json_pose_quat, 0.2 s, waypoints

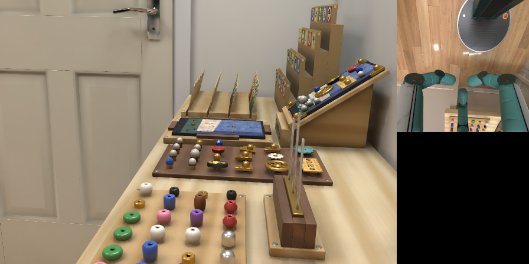R 197 -200 128, 0 0 -100, 49 87 0, 23, tips 0 -24 137, 16 9 137, -16 9 137. Base. Camera 648 -609 248, 0 96 -27, 100 1 2
{"arm": {"position": [0.197, -0.200, 0.128], "rotation": [0.001, 0.254, 0.967, -0.002], "gripper": 0.023, "thumb": [0.000, -0.024, 0.137], "index": [0.016, 0.009, 0.137], "middle": [-0.016, 0.009, 0.137]}, "base": [0.000, 0.000, 0.000]}

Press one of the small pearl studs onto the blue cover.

{"arm": {"position": [0.194, -0.198, 0.128], "rotation": [0.000, 0.255, 0.967, -0.002], "gripper": 0.019, "thumb": [0.000, -0.018, 0.137], "index": [0.016, 0.009, 0.136], "middle": [-0.016, 0.009, 0.136]}}
